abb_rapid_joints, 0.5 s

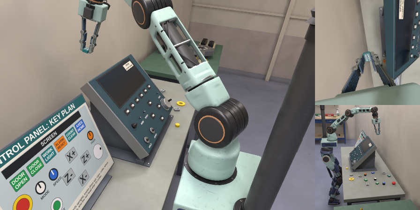R joints 25 45 -22 41 23 86 45, 609 -337 1192, 21 0 -98, -97 -11 -21, 23. Torso joints 391. Base. Camera 68 563 1480, 20 -86 -47, -96 -28 9
MoveAbsJ [24.5,44.9,-21.9,41.4,22.8,86.1,45.1], vmax, fine, tool0;
g_MoveTo 23.0;
Set_torso [390.5];
Set_base [0.0,0.0,0.0];

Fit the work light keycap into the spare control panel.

MoveAbsJ [32.4,23.7,-21.3,74.8,28.1,69.4,27.9], vmax, fine, tool0;
g_MoveTo 13.8;
